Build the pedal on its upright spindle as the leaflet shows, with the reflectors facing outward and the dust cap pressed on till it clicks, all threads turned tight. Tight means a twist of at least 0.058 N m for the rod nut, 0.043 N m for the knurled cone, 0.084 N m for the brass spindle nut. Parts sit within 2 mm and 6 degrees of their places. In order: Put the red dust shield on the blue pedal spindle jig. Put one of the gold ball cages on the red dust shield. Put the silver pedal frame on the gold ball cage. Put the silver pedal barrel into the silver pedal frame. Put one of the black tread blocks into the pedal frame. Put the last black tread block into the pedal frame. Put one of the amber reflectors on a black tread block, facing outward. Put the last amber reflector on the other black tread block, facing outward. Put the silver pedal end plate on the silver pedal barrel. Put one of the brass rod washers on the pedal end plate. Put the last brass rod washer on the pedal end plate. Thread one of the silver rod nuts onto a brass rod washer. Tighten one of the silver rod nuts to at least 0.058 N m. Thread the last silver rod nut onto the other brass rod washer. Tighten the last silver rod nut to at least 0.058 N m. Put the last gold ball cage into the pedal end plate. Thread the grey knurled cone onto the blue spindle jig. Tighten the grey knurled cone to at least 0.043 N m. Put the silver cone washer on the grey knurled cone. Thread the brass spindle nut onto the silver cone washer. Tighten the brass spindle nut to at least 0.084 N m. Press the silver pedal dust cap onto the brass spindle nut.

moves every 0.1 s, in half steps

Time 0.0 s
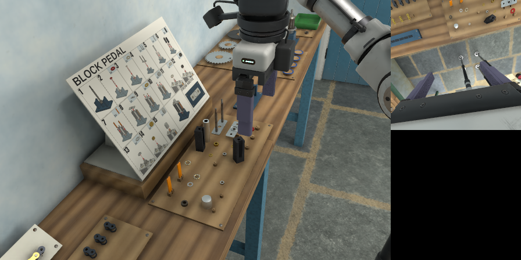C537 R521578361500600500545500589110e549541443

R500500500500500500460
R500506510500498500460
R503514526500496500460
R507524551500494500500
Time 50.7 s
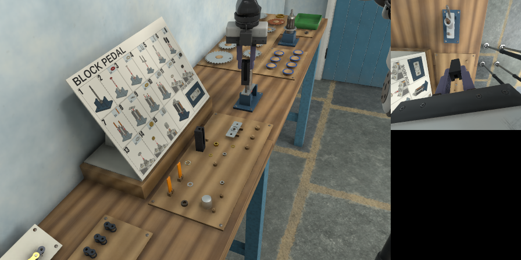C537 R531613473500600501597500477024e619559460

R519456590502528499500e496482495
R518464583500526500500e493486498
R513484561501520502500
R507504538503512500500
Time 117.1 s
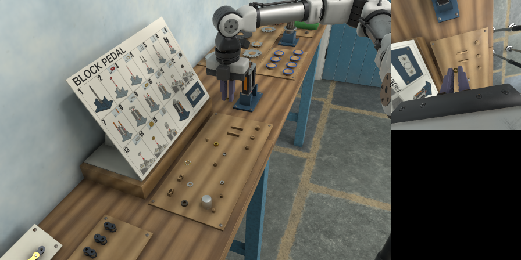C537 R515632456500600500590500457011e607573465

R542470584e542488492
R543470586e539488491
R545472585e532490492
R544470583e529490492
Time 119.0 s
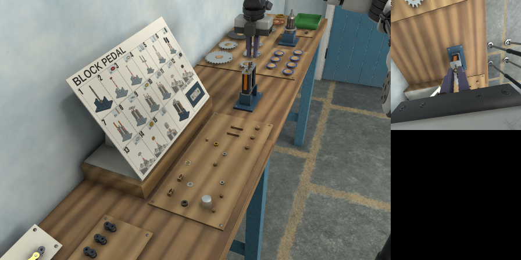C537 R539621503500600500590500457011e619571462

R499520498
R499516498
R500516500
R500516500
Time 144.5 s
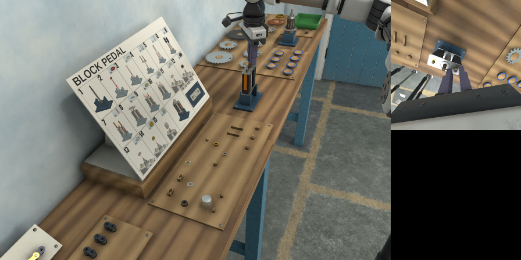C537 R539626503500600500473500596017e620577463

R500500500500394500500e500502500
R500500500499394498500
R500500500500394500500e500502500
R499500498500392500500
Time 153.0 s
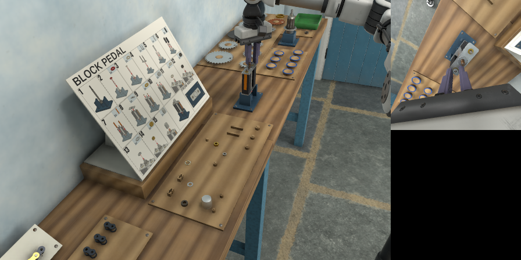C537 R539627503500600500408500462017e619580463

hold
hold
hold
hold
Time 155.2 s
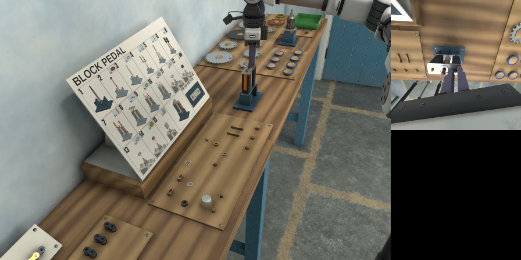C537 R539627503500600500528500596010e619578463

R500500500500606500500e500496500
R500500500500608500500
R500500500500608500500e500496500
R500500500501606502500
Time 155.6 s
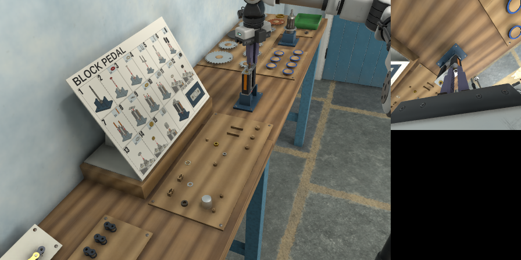C537 R539627503500600500584500555010e619577463

R500500500501606502500e500492500
R500500500500606500500
R500500500500606500500
R500500500500606500500e500496500
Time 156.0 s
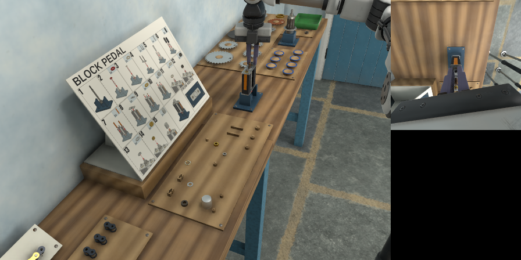C537 R539627503500600500595500468010e620577463

R500500500500606500500
R500500500500608500500e502492499
R500500500500608500500
R500500500500606500500e502494499
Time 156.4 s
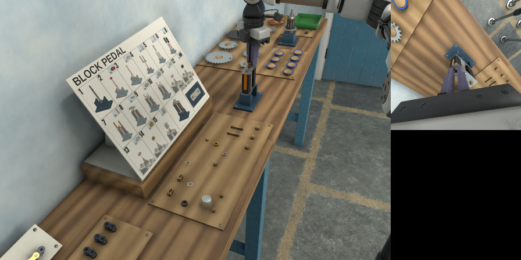C537 R539627503500600500542500409010e619575463

R500500500501606502500
R500500500501600502507e500494500
R498500501500562500500
hold
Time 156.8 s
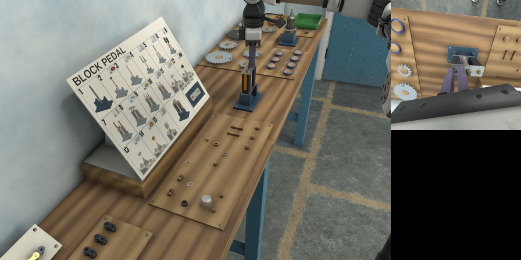C537 R539627503500600500486500401010e620574463

hold
R500500500500500500500
hold
R500500500500492500500
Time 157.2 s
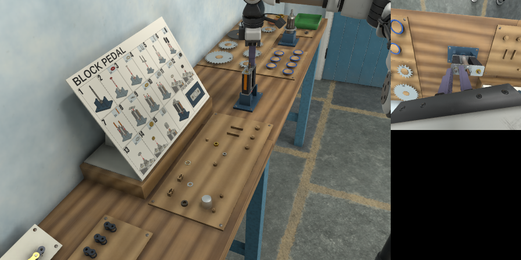C537 R539627503500600500486500401017e619574463

R500498500500456500500
R500498500500416500500e498504501
R500498500500396500500
R500498500500394500500e500500500
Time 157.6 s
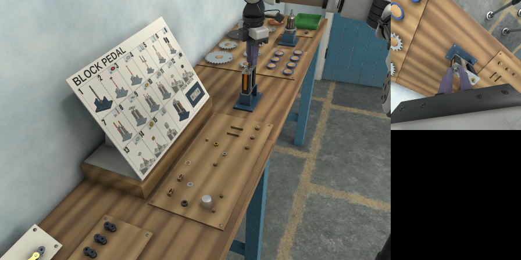C537 R539627503500600500547500412017e619575463

R500500500500394500500
R500500500500394500500
R500500500499394498500e500504500
R500502500499394498500
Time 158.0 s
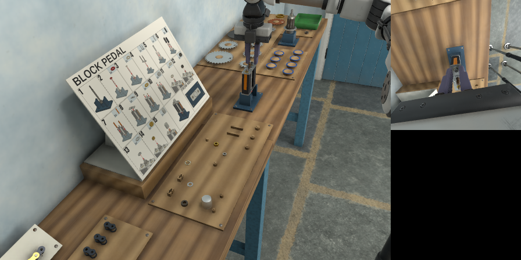C537 R539627503500600500596500472017e619576463

R500500500500394500500e500500500
R500500500500394500500
R500500500500394500500e500500500
R500500500500392500500
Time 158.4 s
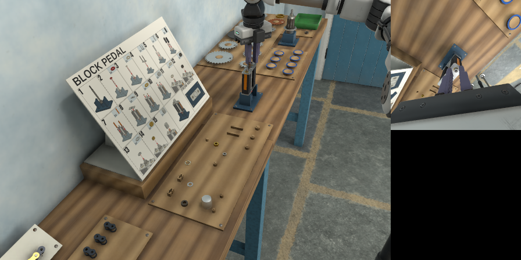C537 R539627503500600500591500541017e619577463

R500500500500392500500
R500500500500394500500e500500500
R500500500500394500500
R500500500500394500500
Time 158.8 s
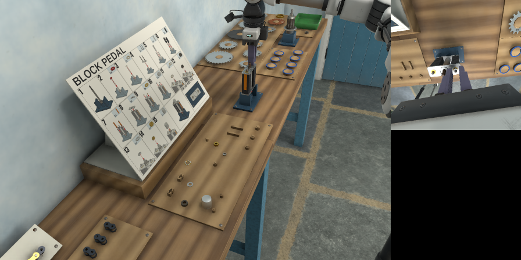C537 R539627503499600500523500597017e620578463

R499500498499394498500e498500501
R500500500500394497500
R500500500500394500500
R500502500500394500500e500502500
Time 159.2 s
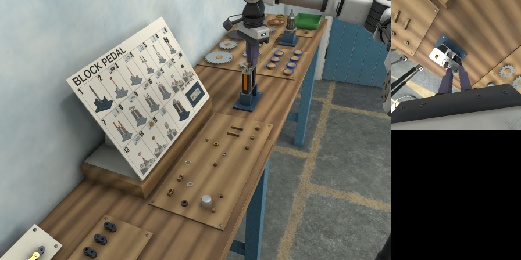C537 R539627503500600500446500584017e619579463

R501500502500394500500
R502498499500394500500e500496500
R500500500500394500500
R500500500500394500500
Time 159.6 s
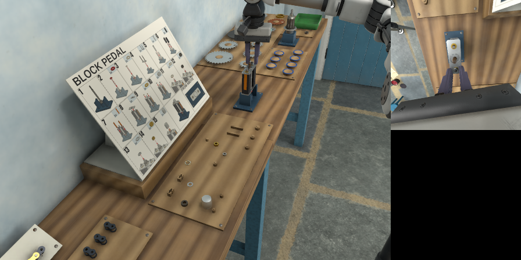C537 R539627503500600500404500529017e619579463

R500502500500394500500e498504501
R500504500500400500500
R500502500500438500500
R500502500500478500500
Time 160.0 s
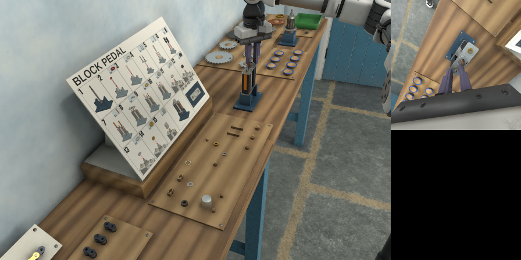C537 R539627503500600500407500464017e619580463

hold
hold
R500500500500500500493
hold
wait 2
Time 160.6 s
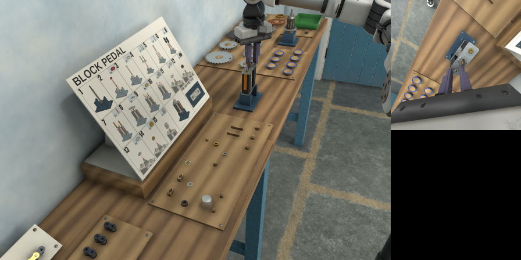C537 R539627503500600500407500462010e619580463

hold
R499500498500500500497
hold
R500500500500500500497
R500500500500508500497e500492500
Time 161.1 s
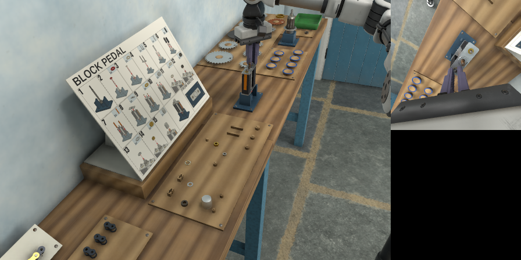C537 R539627503500600500407500462010e619580463

R500500500500546500497e500494500
R500500500500586500497
R500500500500602500497e500498500
R500500500500606500497
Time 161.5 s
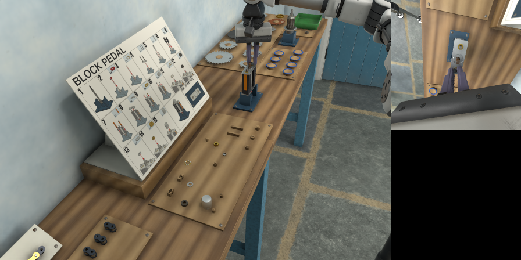C537 R539627503500600500401500515009e619579463

R500500500501606502497e500494500
R500500500500606500497
R500500500500606500500
R500500500500606500500e500494500
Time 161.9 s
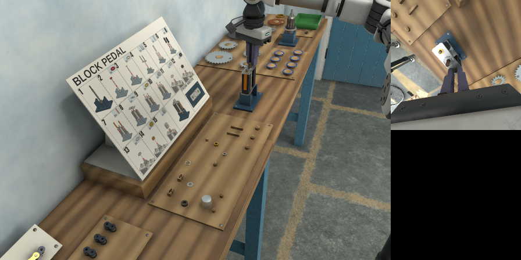C537 R539627503500600500442500581009e619579463

R500500500500606500497
R500500500500608500497
R498500501500608500500e500498500
R500498500500606500497
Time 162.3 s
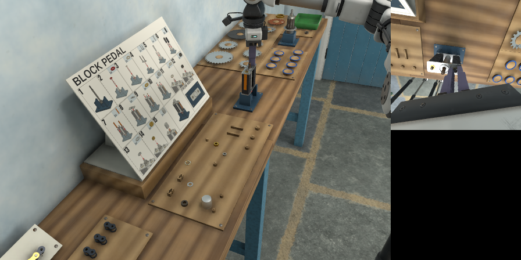C537 R539627503500600500519500598009e619578463

R500500500501606502500e503494500
R500500500501606502497
R500498500500606500500e502494499
R500498500500606500497
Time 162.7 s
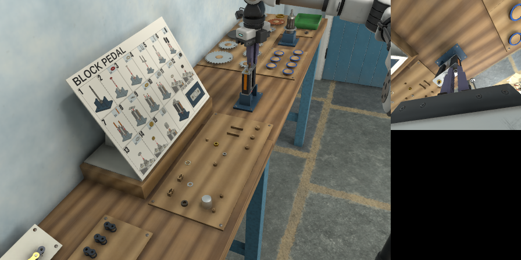C537 R539627503500600500584500555009e620577463

R500498500500606500500e502494499
R500498500500606500500
R500498500500606500500
R498498501500606500497e502494499
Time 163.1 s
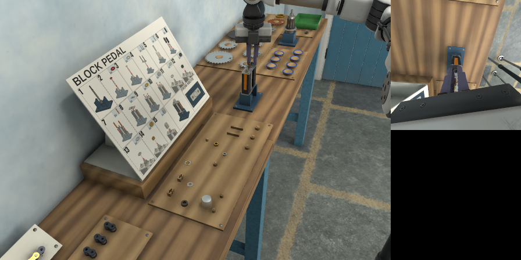C537 R539627503500600500597500478009e619577463

R498498501501606502497
R500498500501604502500e500492500
R500500500500588500500
R500500500500570500500
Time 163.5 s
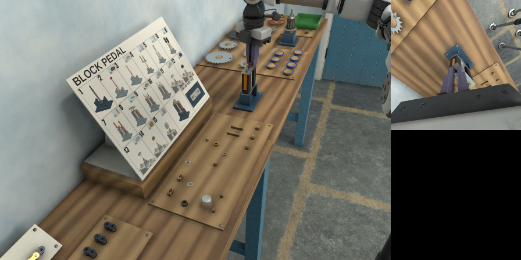C537 R539627503500600500556500417009e619576463

R500498500500562500500
R500498500500560500500e500496500
R500498500503560500500
R500500500503558500500
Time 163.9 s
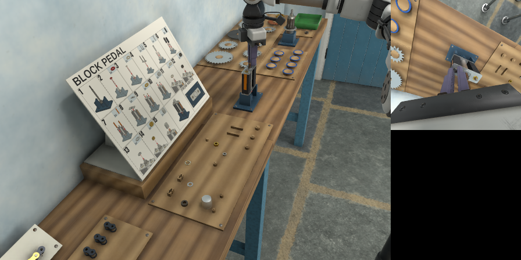C537 R539627503500600500514500401010e620576463

R498500501500550500500e502496499
R498500501500542500500
R497498500500536500500e501454494
R498498501500526500500e498432491
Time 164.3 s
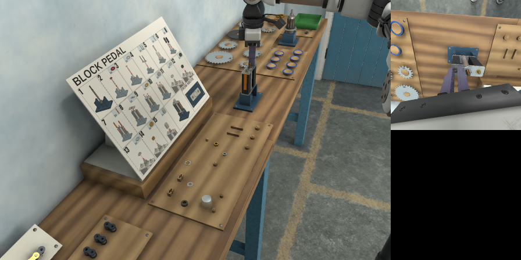C537 R539627503500600500481500402010e619572462

hold
hold
R500498500501500502510
R500498500501500502507
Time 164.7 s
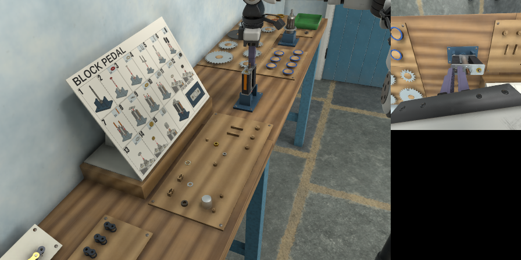C537 R539627503500600500476500403010e619567462

hold
hold
hold
hold
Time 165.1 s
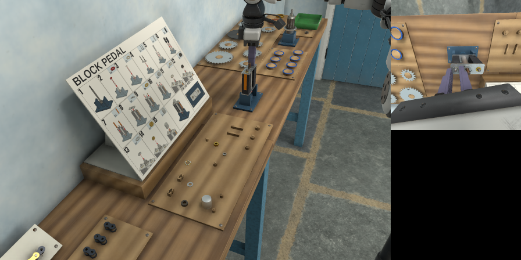C537 R539627503500600500476500403017e619567462

hold
hold
R500484500
R499466498500498500503
R496446488500480500500e496470495
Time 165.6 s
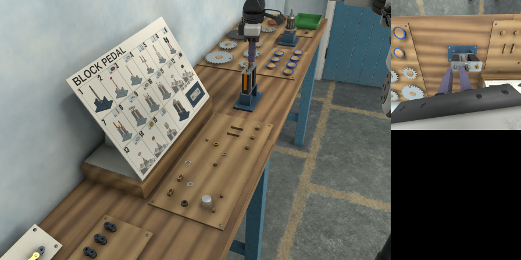C537 R539622502500600500478500402018e619565461

R490440472500458500500e498468494
R479466445500438500500e502484496
R470502421499424498500e503504500
R467524414499416498500e497518505
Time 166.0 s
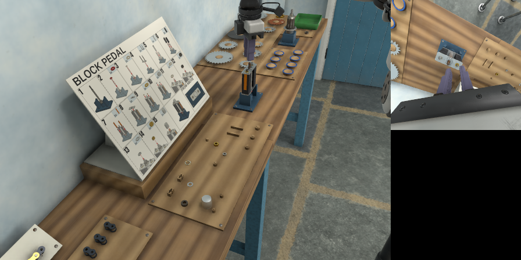C537 R534617489500600500528500404020e620562461

R467534414500416500500e495524507
R468538415500416500500e491526508
R468538415499416498500e485528510
R469540417499416498500e478526510
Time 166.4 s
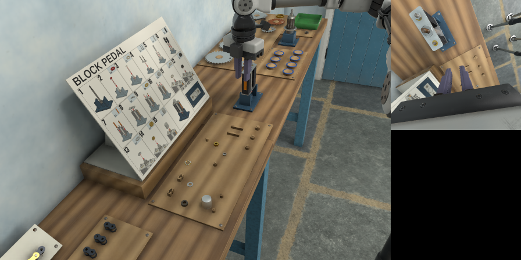C537 R527625470500600501580500440020e617567462

R469540417497416500500e475524510
R468538415498416501500e469524509
R468538415500416500500e465526510
R468540415500416500500e456524509
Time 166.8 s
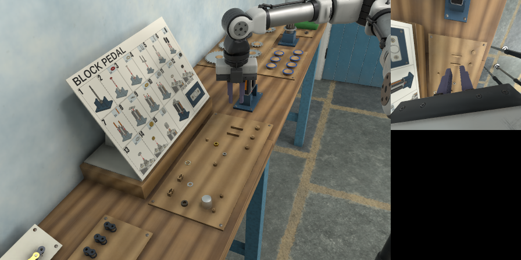C537 R520634452500600501600500500020e611572464

R468540415499418498500e449522510
R469540417499418498500e448522509
R469540420500416500500e444524507
R470544424498420501500e447528504
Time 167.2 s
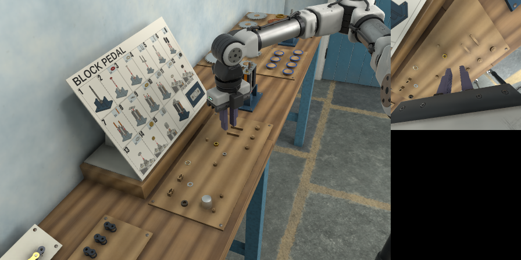C537 R514643434500600500580500560020e599577466

R475548433498426501500e450526502
R485544456500442500500
R492534478500462500500
R497518493500482500500
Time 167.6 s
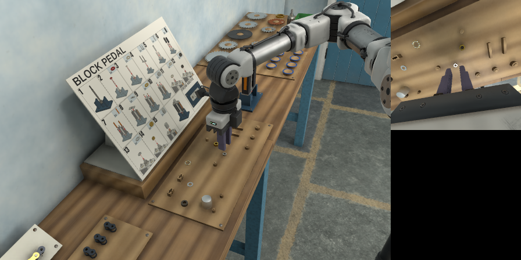C537 R511652425500600500552500585020e591582466

hold
R500500500
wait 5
R500506500
R501514502500498500500
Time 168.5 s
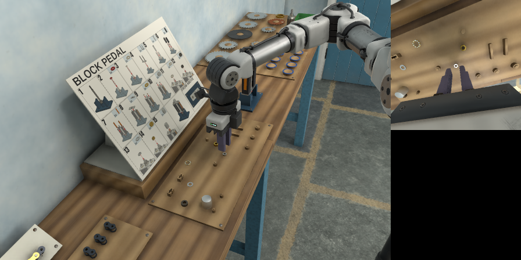C537 R511652425500600500552500585020e590583466

R501524502
R500528500
R500524500
R500518500
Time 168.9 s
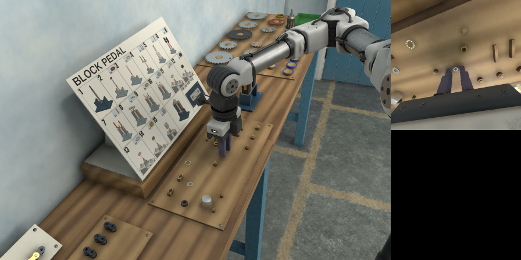C537 R511658425500600500551500586020e590586466

R500510500
R500506500
hold
hold
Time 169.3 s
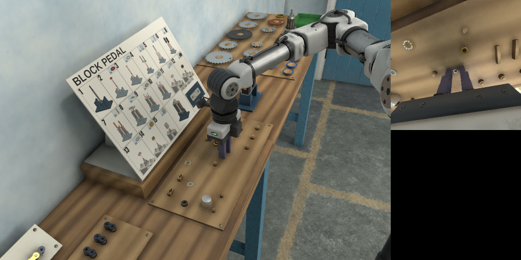C537 R511659426500600500551500586020e590587466

R500500500500500500495
hold
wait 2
R500500500500500500495
R500500500500500500495
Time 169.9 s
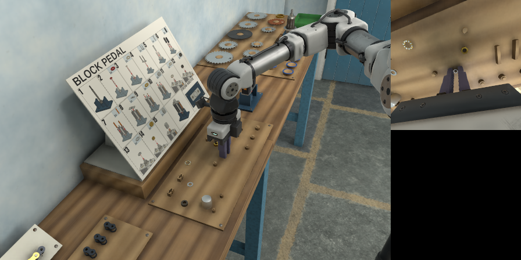C537 R511659426500600500551500586012e590587466

R500500500500500500497
R500500500500500500497
hold
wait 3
R500486500500496500500
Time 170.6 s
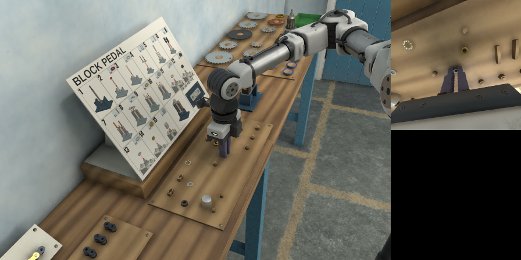C537 R511659425500600500551500586010e590587466

R501470504500488500500e504474502
R505458516500466500500
R511454530499440498500
R517458543499426498500
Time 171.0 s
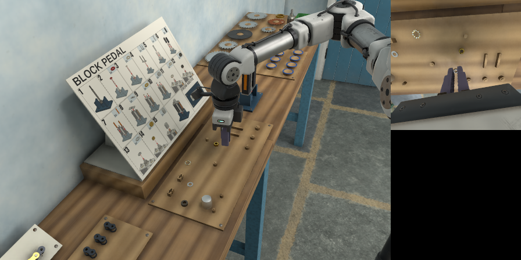C537 R512650430500600500520500598010e593581466

R518462555500420500500
R520466561500418500500e547476498
R522468559500416500500e540476496
R522468559502416499500
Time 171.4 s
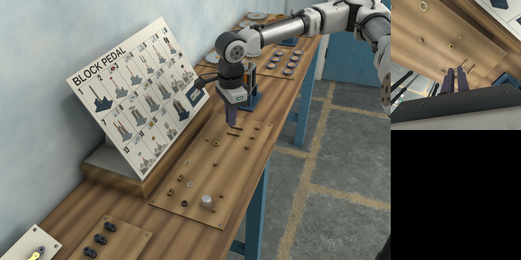C537 R516643441500600499467500594010e603576466

R520470561502418499500
R520470561500418500500
R522470562499416498500e529492495
R523468561502416499500e528486493
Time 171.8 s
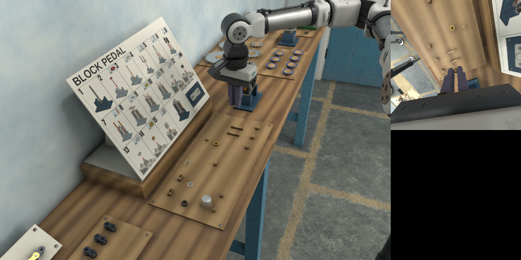C537 R521636457500600499414500550010e610575465

R522468559502418499500e526492494
R520468561500418500500e519494495
R520470561500416500500e519492495
R522470559500416500500e519494495
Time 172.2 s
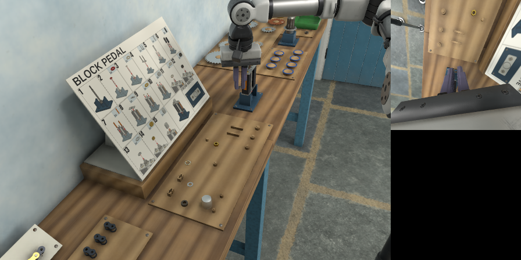C537 R526629470500600500401500490010e615573464

R522468559500418500500e515496496
R520468561500418500500e510496497
R520470561502416499500e506494498
R521474558502420499500e506494498
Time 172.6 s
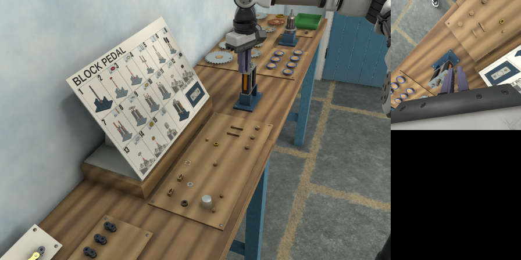C537 R531622483500600500425500434010e618572463

R520476553500428500500
R514490540500444500500
R509502524500462500500
R504504512500482500500
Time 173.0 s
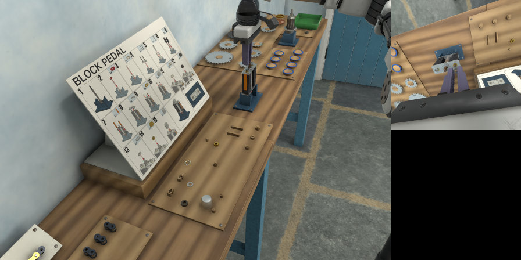C537 R533620490500600499454499411010e618573463

hold
R500500500502500499500
hold
hold
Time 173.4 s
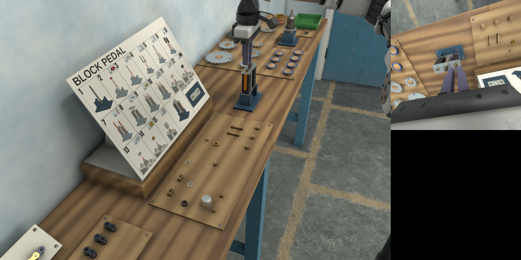C537 R533620491500600500455500411010e618573463

hold
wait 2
R500512500500498500500
R500522500500494500500
R500522500498494501500
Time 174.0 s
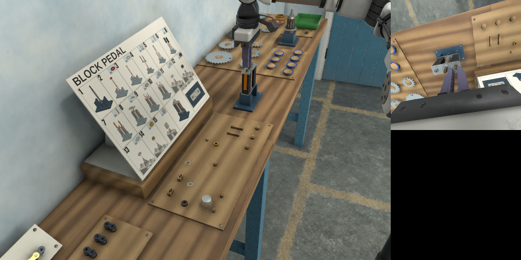C537 R533623491500600500456500410010e618574463

R500516500500494500500
R500516500500494500500
R500514500501494502500e504502499
R500512500
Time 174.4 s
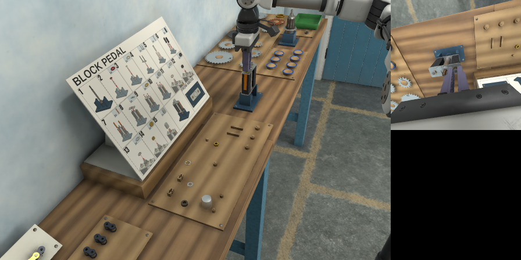C537 R533626491500600500461500408010e619576463

R500508500500496500500
hold
hold
R500504500500544500500
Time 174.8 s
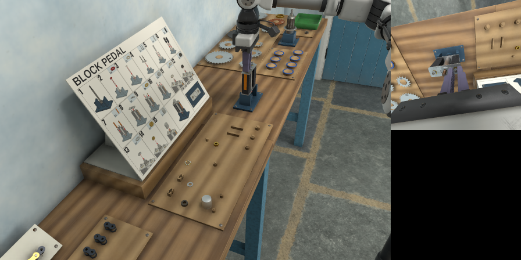C537 R533626491500600500458500409010e619576463

R500504500500588500500e500498500
R500504500500604500500e502490499
R500504500500604500500
R500504500498604501500e502494499
